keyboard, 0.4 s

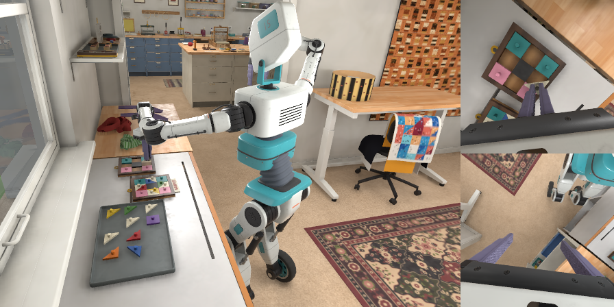R 181 406 1807, 0 100 0, -70 0 -72, 128. L -386 727 1407, 0 100 0, 48 0 88, 11. Base. Camera 786, 2 44 90, 100 -5 0

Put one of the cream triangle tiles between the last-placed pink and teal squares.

L> f22 z10
